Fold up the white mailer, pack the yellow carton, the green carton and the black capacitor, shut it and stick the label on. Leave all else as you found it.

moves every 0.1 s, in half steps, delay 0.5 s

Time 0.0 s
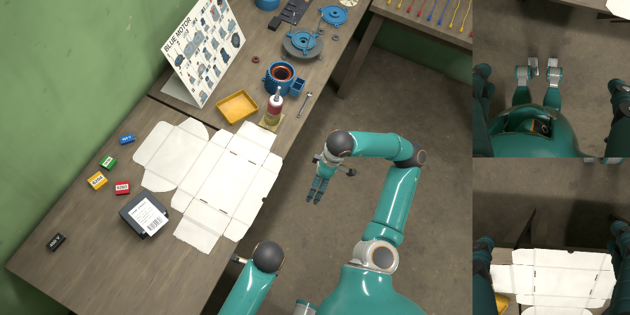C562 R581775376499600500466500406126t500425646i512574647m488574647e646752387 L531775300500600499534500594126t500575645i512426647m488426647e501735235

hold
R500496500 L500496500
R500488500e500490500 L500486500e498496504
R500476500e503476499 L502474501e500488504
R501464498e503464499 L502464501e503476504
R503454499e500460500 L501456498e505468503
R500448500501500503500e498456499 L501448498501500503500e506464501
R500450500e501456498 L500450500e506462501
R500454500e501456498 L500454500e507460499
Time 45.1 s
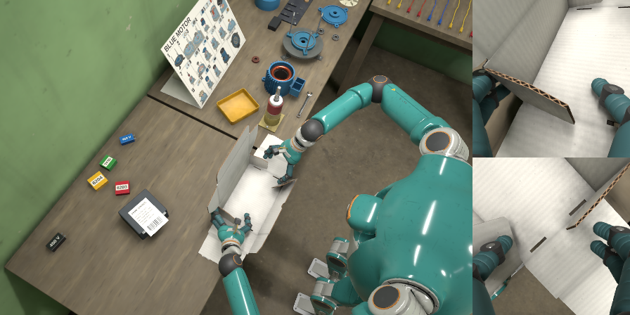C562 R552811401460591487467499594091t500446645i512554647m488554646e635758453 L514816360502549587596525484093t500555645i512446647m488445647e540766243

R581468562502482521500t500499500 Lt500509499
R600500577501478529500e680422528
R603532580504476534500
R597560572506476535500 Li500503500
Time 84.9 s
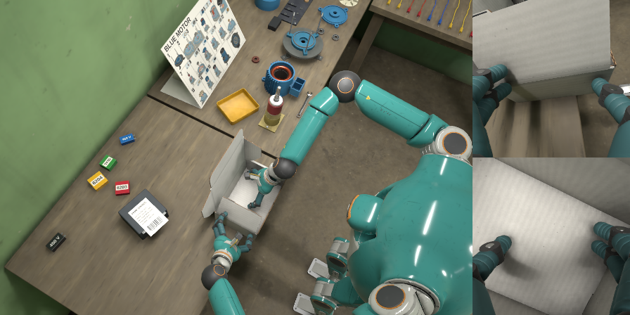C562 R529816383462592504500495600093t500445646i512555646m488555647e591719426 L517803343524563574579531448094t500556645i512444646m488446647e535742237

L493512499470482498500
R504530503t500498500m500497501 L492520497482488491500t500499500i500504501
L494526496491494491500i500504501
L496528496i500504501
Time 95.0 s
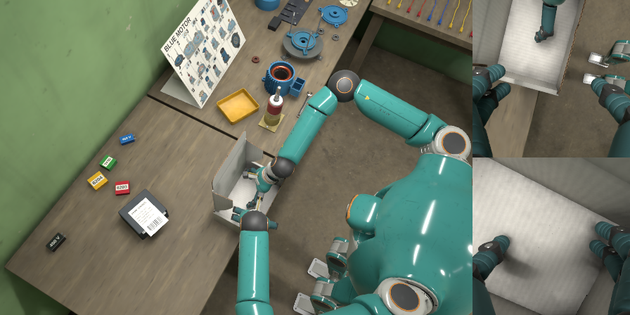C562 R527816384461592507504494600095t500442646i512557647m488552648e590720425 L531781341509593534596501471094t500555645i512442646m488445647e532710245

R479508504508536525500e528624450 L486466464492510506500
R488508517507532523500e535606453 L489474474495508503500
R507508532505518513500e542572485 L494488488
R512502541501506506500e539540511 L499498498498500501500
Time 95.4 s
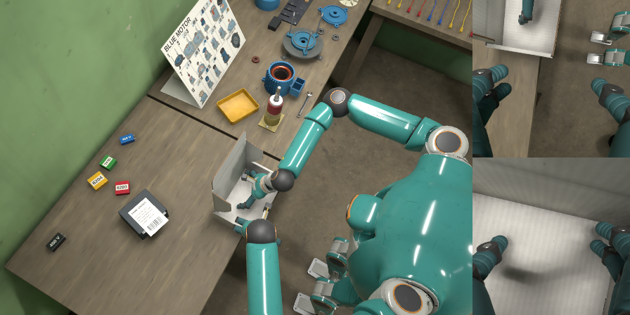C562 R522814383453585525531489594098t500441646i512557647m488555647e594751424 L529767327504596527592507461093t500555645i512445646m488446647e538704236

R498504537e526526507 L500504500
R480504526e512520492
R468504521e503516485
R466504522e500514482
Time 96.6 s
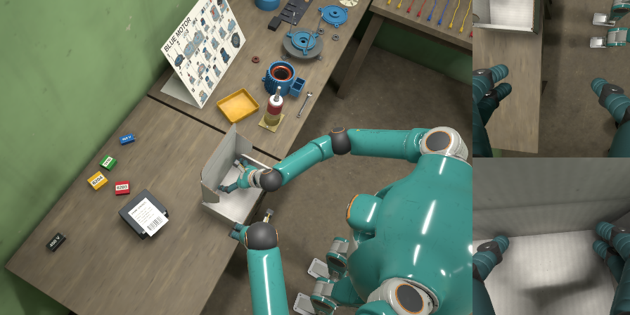C562 R508815399447574541555492583097t500442646i512557646m488557647e603777413 L527760320502597522589509455093t500555645i512445646m488446647e540701234

R450502539
R449500537
R449502537
R455502534501498502500
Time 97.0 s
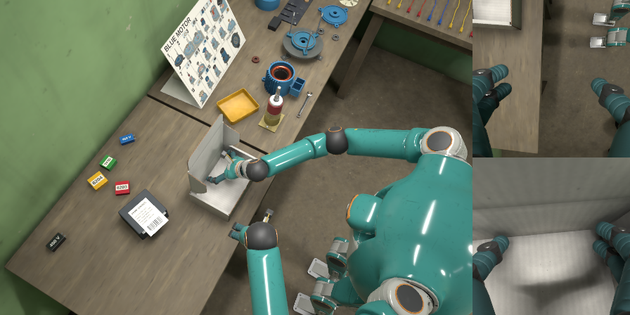C562 R497815408447574541555492583097t500442646i512557646m488557647e597771410 L527760320502597522589509455093t500555645i512445646m488446647e540701234

R465502529501496506500
R474502524499494512500
R478502522499492516500
R485498514500486513500
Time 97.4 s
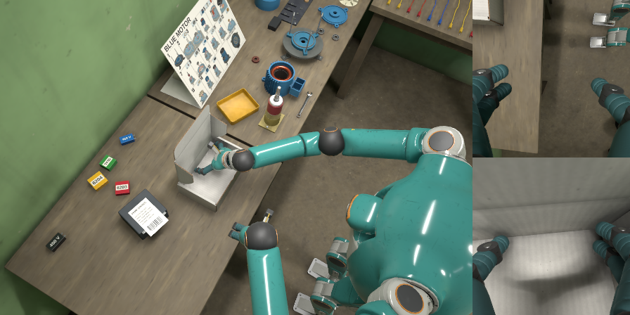C562 R486815416447574541554492584098t500442646i512557646m488557647e589763403 L527760320502597522589509455093t500555645i512445646m488446647e540701234

R510486488500480496500e523516549
R534470460500472478500e525510559
R553448446500464464500e520492557
R565428442497456454500e510470551
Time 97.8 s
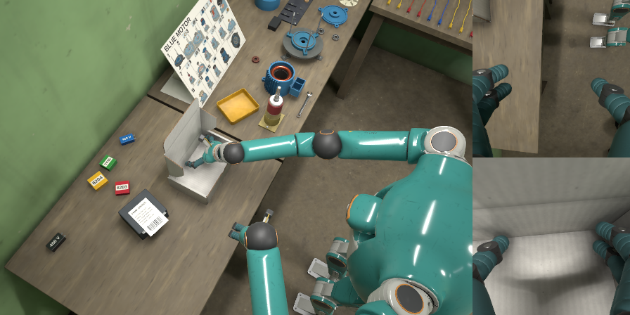C562 R479815422441571539552496586097t500442646i512557646m488557647e587759400 L527760320502597522589509455093t500555645i512445646m488446647e540701234

R573412454498452456500
R582410472499452462500
R594416495502456470500
R604424510504460478500e544474578
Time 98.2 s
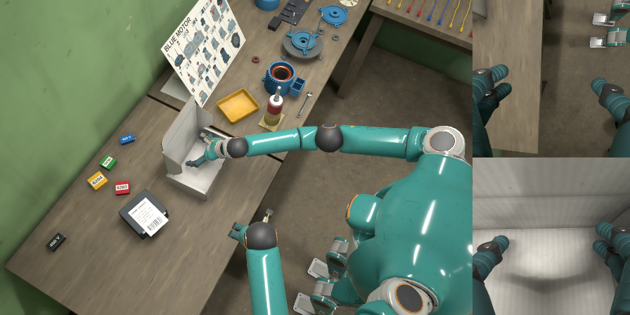C562 R482810418440575529536493593097t500442646i512557646m488557647e591761412 L527760320502597522589509455093t500555645i512445646m488446647e540701234

R611434520503462485500e557474586
R614438525504462487500
R615440527504460487500
R613440528503460487500
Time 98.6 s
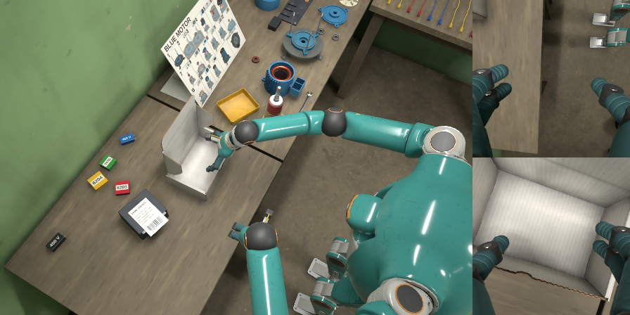C562 R499792409457590511500488599097t500442646i512557646m488557647e595754424 L527760320502597522589508455093t500555645i512445646m488446647e540701234

R612440531503460487500e573460564
R613440532503460487500e579444563
R614442534502460490500e589430560
R614442534500460491500e593438551
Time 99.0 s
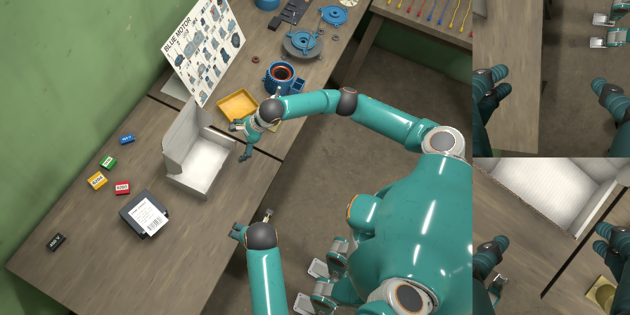C562 R522778413465593504471485595097t500442646i512557646m488557647e608749441 L527760320502597522589509455093t500555645i512445646m488446647e540702234

R614442534500460491500e597438541
R613442532500460491500e601436532
R614442534498460492500
R609444534496462493500
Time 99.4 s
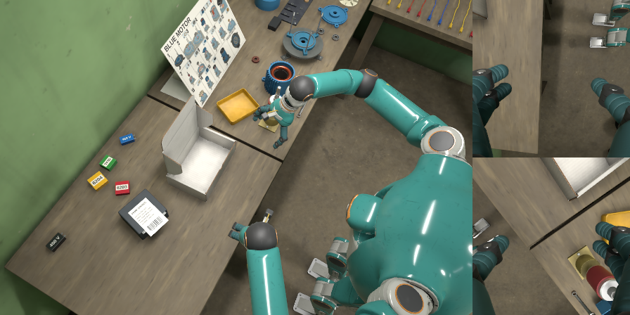C562 R546765419471596497443486581097t500442646i512557646m488557647e626739454 L527760320502597522589509455093t500555645i512445646m488446647e540701234

R574462523498474496500
R530484510499488498500
L498502501
hold
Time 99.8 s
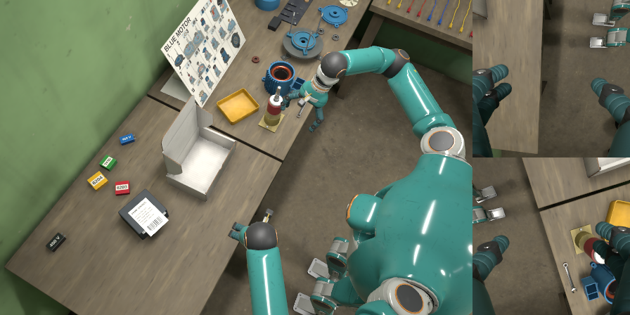C562 R571753426478597490422489561097t500442646i512557646m488557647e648726462 L527760320502597522589509455093t500555645i512445646m488446647e540702234

hold
hold
R502500499 L502498499
R502498499 L504498498
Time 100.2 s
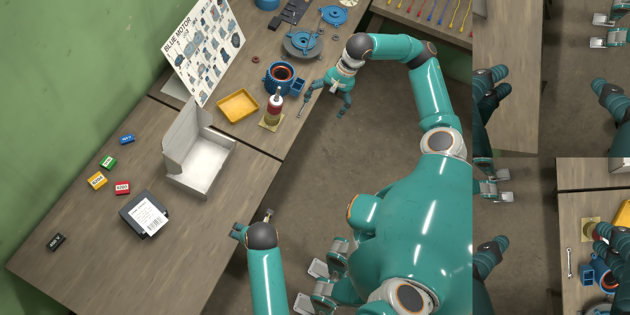C562 R584747430482597486413491548097t500442646i512557646m488557647e657723462 L527760320502597522589509455093t500555645i512445646m488446647e540702234

R503498501
hold
hold
hold
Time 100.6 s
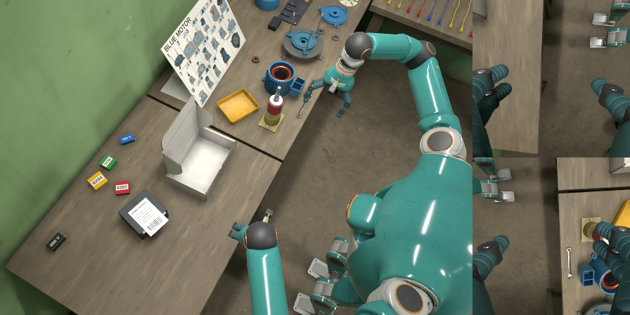C562 R583746430482597486413491548097t500442646i512557646m488557647e656723462 L527760320502597522589509455093t500555645i512445646m488446647e540702234

L500500500 B503500500
B514501500
B530502499
B544503499
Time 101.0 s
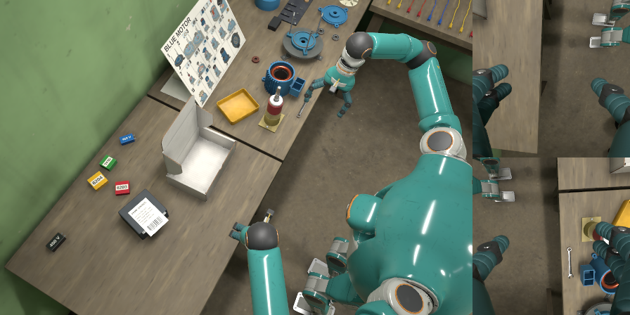C562 R584746430482597486413491548097t500442646i512557646m488557647e657722462 L527760320502597522589509455093t500555645i512445646m488446647e540701234

B552504499
B552503499
B543503499
B529502499
B513501499
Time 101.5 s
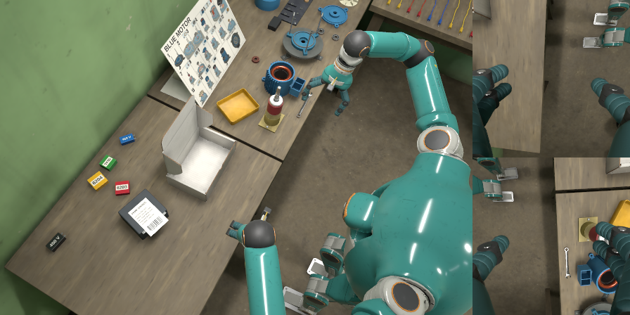C562 R578746433482597486413490548097t500442646i512557646m488557647e647722467 L521759323501597522589509455093t500555645i512445646m488446647e530701238

hold
B499500500
R504500498 B501500500
B503500500
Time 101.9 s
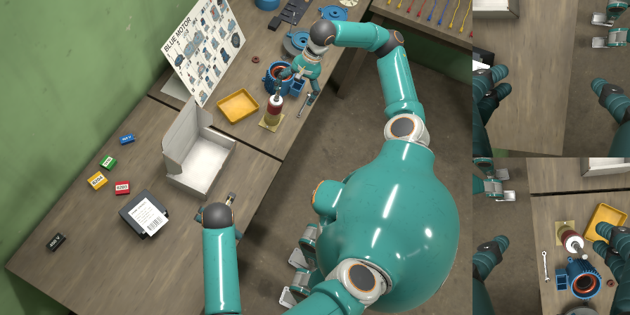C562 R557747442483597486413492548097t500442646i512557646m488557647e630722474 L500760332502598522589508455093t500555645i512445646m488446647e512701246

B504500500
B506500500
B506501500
B507501500
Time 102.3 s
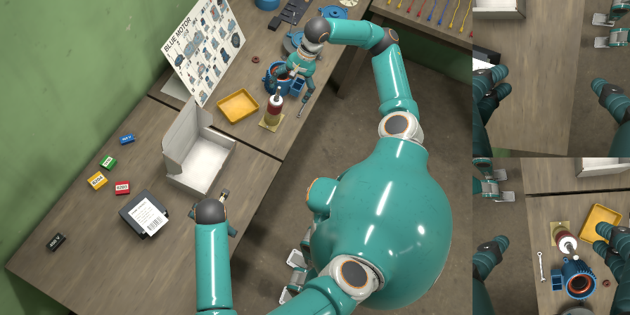C562 R557746442482597486413491549097t500442646i512557646m488557647e629722474 L500759333502597522589509455093t500555645i512445646m488446647e511701246

B507500500
B508500500
B509501500
B509501500
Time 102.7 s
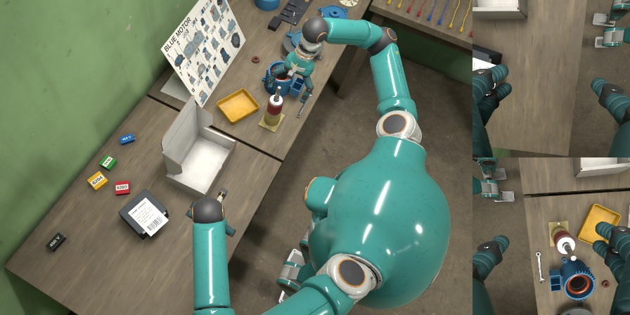C562 R555746443482597486413491549097t500442646i512557646m488557647e627722475 L497760334502597522589509455093t500555645i512445646m488446647e509701247

B510501500
B510501500
B510500499
B510500499
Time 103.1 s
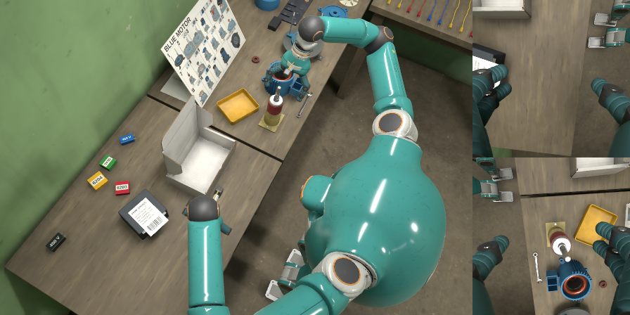C562 R552746444482597486413491549097t500442646i512557646m488557647e624722477 L494760335502597522589509455093t500555645i512445646m488446647e506701249

B511501500
B511501500
B511501500
B511501500
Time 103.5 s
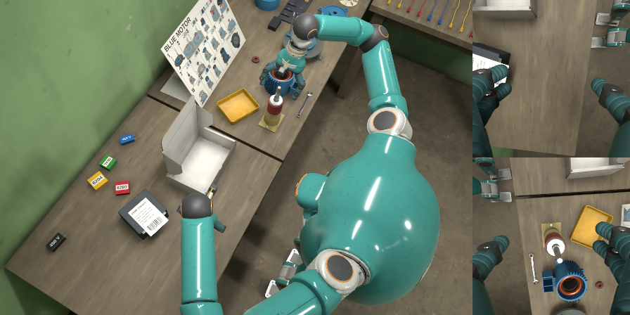C562 R547746446482597486413491549097t500442646i512557646m488557647e620722478 L490760336502597522589508455093t500555645i512445646m488446647e502701250

B510501500
B510500499
B510500499
B510501500
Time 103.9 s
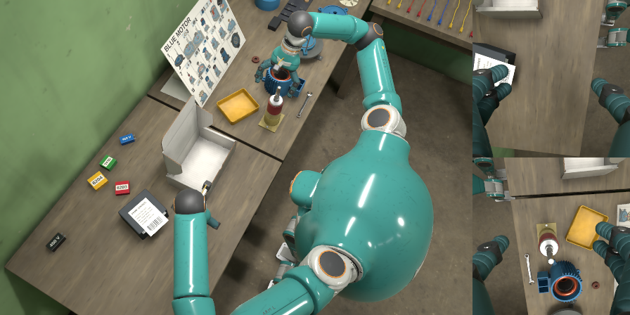C562 R543746448482597486413491549097t500442646i512557646m488557647e616722480 L486760339502597522589508455093t500555645i512445646m488446647e498701252

B509501500
B508500500
B508500500
B507501500
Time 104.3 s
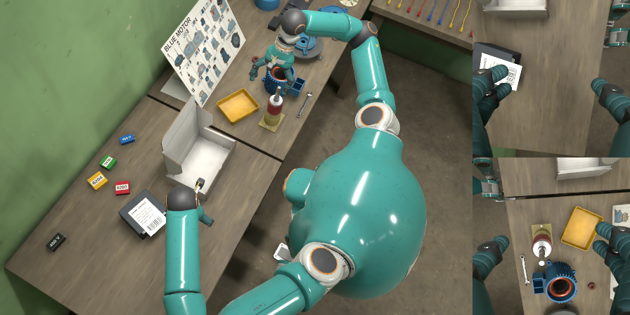C562 R539746450482597486413491549097t500442646i512557646m488557647e612722482 L482760340502597522589509454093t500555645i512445646m488446647e494701254

B506501500
B506500500
B505500500
B504500500
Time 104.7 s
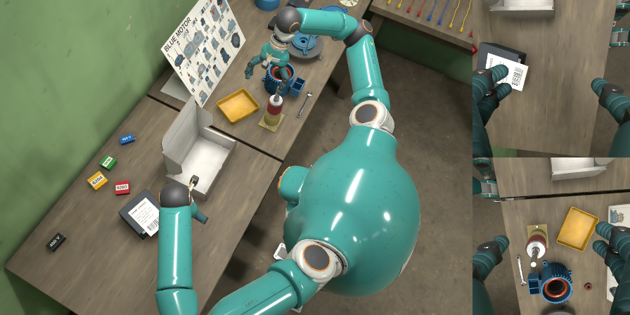C562 R536746451482597486413491549097t500442646i512557646m488557647e609722483 L478760342502597522589508454093t500555645i512445646m488446647e490701256

B503500500
B502500500
hold
hold
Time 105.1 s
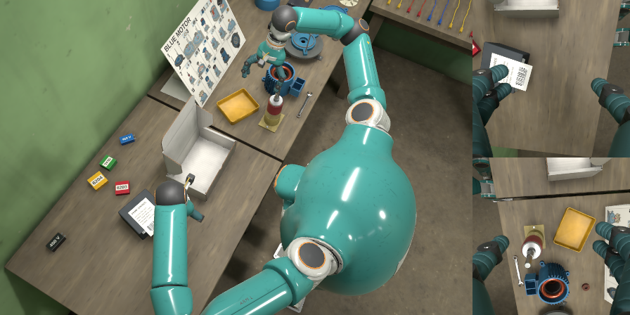C562 R533746452482597486413491549097t500442646i512557646m488557647e606722484 L476760343502597522589509454093t500555645i512445646m488446647e488701257

hold
hold
hold
hold
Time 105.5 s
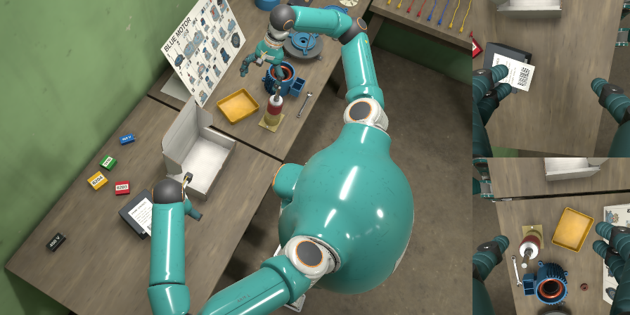C562 R532746453482597486413491549097t500442646i512557646m488557647e606722485 L475760344502597522589508454093t500555645i512445646m488446647e487701257

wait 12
R500506500 L500506500
R498522501499500498500e494518505 L498522501499500498500e485536501
R496540502498500496500e488536511 L498540501498500496500e472568503
R496554502498500496500e488550515 L497556499e469588500
R498548501500500500500e496546513 L498550501500500500500e474586498
R502550499e501546511 L502552499e478584500
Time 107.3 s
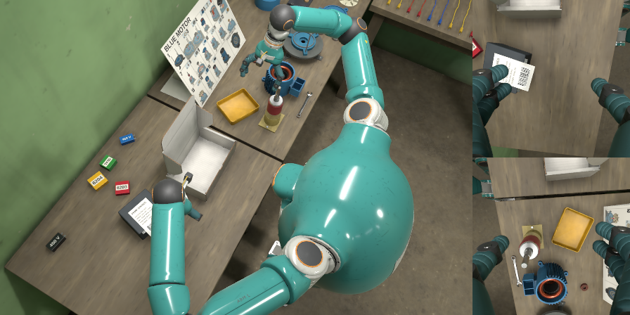C562 R532747453482597486413491549097t500442646i512557646m488557647e606723485 L475760344502597522589509454093t500555645i512445646m488446647e487702257

R502544499e502542508 L502544499e484572499
R502536499e501536506 L500534500501500502500e488558499
R502532499501500502500e500534504 L500532500e489554501
R502532499e502534504 L502532499e489558501
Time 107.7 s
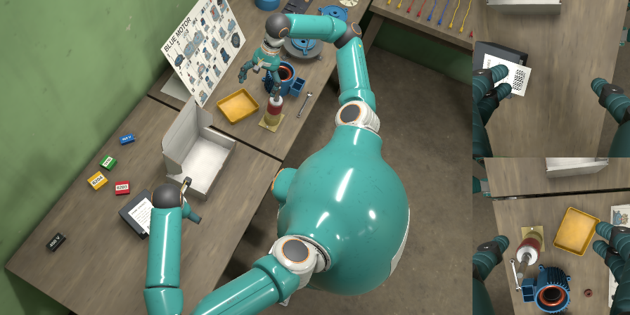C562 R532758453485598485413494549097t500442646i512557646m488557647e604732487 L474772344504598521589506454093t500555645i512445646m488446647e481719258

R502530499e502534504 L502532499501500502500e489562501
R502522499501500502500e499532503 L500522500e488562504
Re500516500 L500508500501500502500e488544504
Le494520505
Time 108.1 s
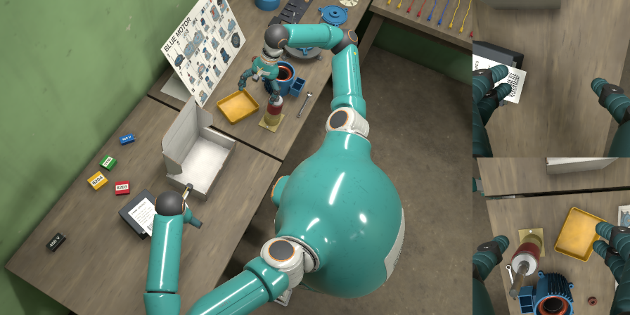C562 R532767453484598485413493549097t500442646i512557646m488557647e604741489 L475780344503598521589507454093t500555645i512445646m488446647e478733257

R500498500
R500504500
hold
hold
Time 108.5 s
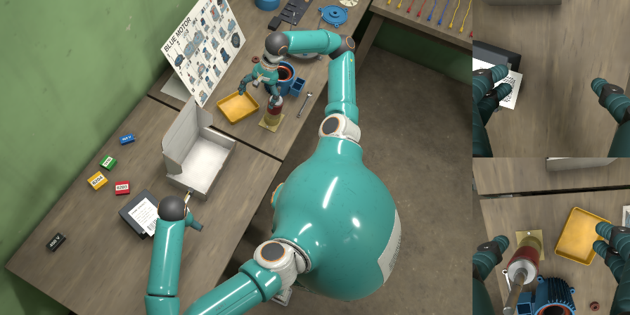C562 R532772453483597486413492549097t500442646i512557646m488557647e604747489 L475785344502598522589508454093t500555645i512445646m488446647e476745258

B501503494
B503510481
B505519465
B507525454
B508527450
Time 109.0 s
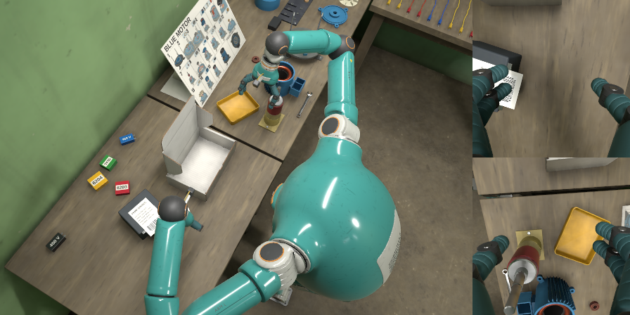C562 R532771453483597486413491549097t500442646i512557646m488557647e604746489 L475785344502597522589508454093t500555645i512445646m488446647e476745258

B508524455
B506518466
B503509482
hold
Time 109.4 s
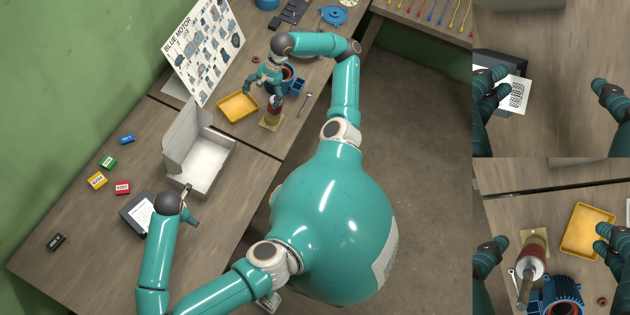C562 R537771452481597487418491557097t500442646i512557646m488557647e612746482 L470785349504598522584508446093t500555645i512445646m488446647e463745264

hold
hold
hold
hold
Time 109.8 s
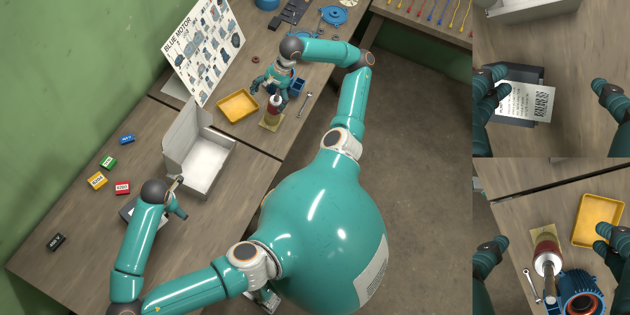C562 R542771451480597490424492565097t500442646i512557646m488557647e620746473 L464785355507597521578508438093t500555645i512445646m488446647e449745271

hold
hold
L450504524495502504500t500499500i500502500
L398510548492504509500t500494501i500507501m500506501
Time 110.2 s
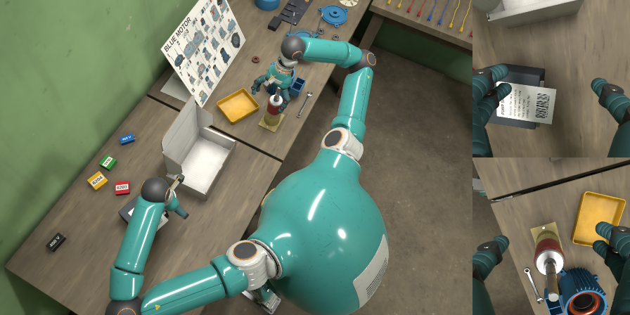C562 R543771451480597489424492565097t500442646i512557646m488557647e620746473 L465785355506598521578508438093t500555645i512445646m488446647e449745271

L378514559487506510500t500498500i500504500m500503500
L378512559489506512500t500497500i500506500m500504500
L381512559489504512500i500504500m500504500
L380512558487504513500t500498500m500504500
L380514558487506513500t500497500e492498593
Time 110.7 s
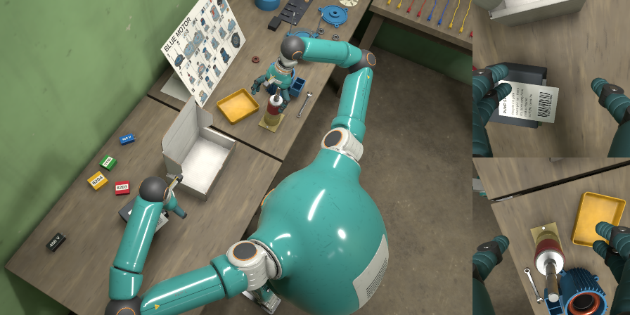C562 R543771451480597490424491565097t500442646i512557646m488557647e620746473 L458785359505598519577509437092t500555645i512446646m488446647e446749278

L381518559489506512500i500503500
L387520554490504513500t500489500i500509500m500508500
L396524550492504512500t500498500i500502500m500502500
L417542540490504510500t500501500i500498500m500499500
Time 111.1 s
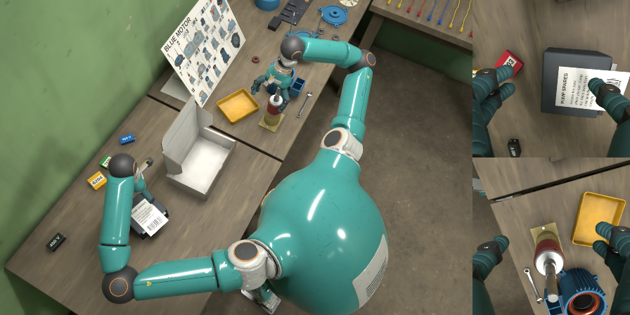C562 R543771451480597490424491565097t500442646i512557646m488557647e620746473 L432788371499599510574508434083t500551646i512452646m488451647e442753297

L442572531489506512500
L467566516490504510500
L487534506
hold
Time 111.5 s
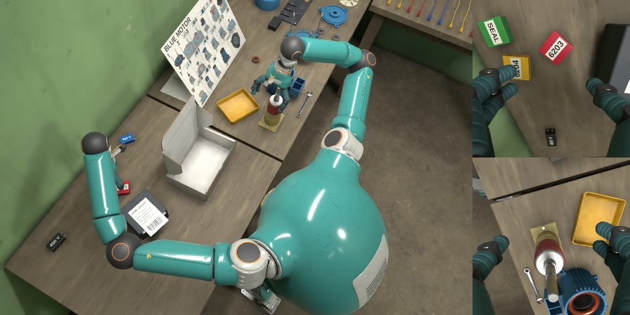C562 R542771451480597490424492565097t500442646i512557646m488557647e620746473 L407792382492600502571507430071t500545646i512457647m488456647e443752318

hold
hold
hold
hold
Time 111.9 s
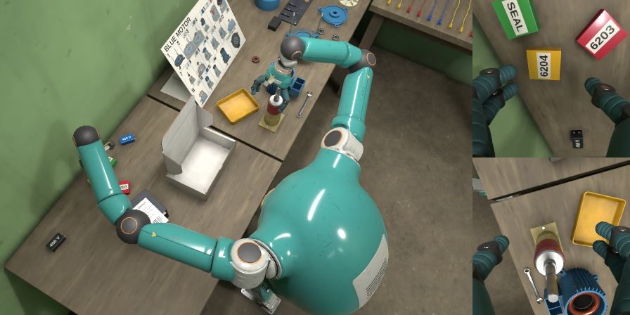C562 R542771451480597489424492565097t500442646i512557646m488557647e620746473 L396804387486599495569506428077t500548646i512454647m488454647e445756328

L498500501
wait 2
L498504501t500499500i500501500
L488522504500498500500t500497500i500502500m500502500
L481542508500496500500t500489500i500508500m500507500
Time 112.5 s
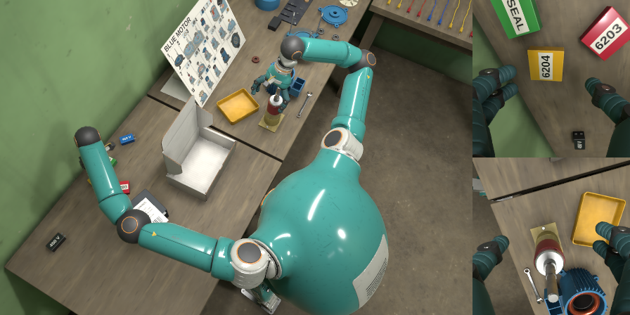C562 R543771451480597489424492565097t500442646i512557646m488557647e620746473 L396804387485599495569507428077t500548646i512454646m488453647e445756328

L485554507500496500500t500497500i500503500m500502500
L492552503500496500500t500488499i500510500m500509499
L497534500t500504500i500498500m500499500
Li500497500m500498500
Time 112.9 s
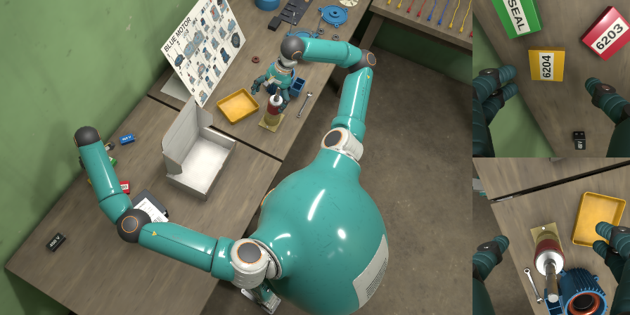C562 R543771451480597489424492565097t500442646i512557646m488557647e620746473 L395805388485599495569507428077t500548646i512454646m488453647e445757330

hold
hold
L501500502
L500504500
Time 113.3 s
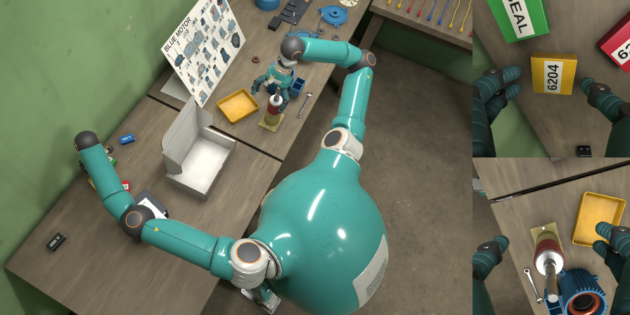C562 R542771451480597489424492565097t500442646i512557646m488557647e620746473 L393816389486599495571506430061t500539645i512461647m488460647e447761333

L500510500
L500512500
L500512500
L500512500
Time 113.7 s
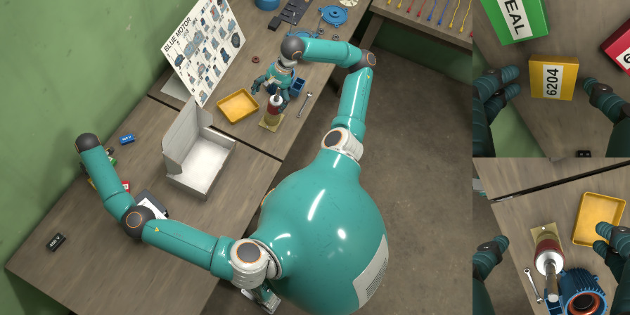C562 R542771451480597489424492565097t500442646i512557646m488557647e620746473 L393816389486599495571507430071t500545646i512456647m488456647e447761333

L500500500
hold
hold
hold
